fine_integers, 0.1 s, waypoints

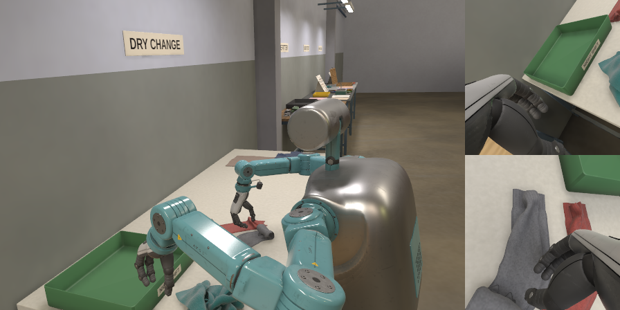R 494 -231 881, -30 -37 -88, 55 69 -48, 24, tips 15 27 124, 21 66 125, 4 67 125. L 348 450 1060, -1 0 -100, -98 21 1, 50, tips 15 -15 125, 21 -79 125, 4 -79 125. Base. Camera -170 957 1539, 50 -82 -26, -86 -51 -5
49360,-23080,88118,-9578,-27280,6944,2430,1519,2712,12393,2124,6632,12518,420,6650,12544,34807,45034,105982,19700,-24348,-44,4980,1471,-1454,12469,2092,-7925,12523,415,-7943,12533,0,0,0

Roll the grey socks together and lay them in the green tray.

48993,-23534,88611,-9755,-28225,4796,2375,1533,2687,12397,2121,6638,12516,423,6656,12541,34697,45026,105958,19737,-24328,-51,4940,1462,-1354,12370,2096,-7942,12525,412,-7908,12560,33,41,3
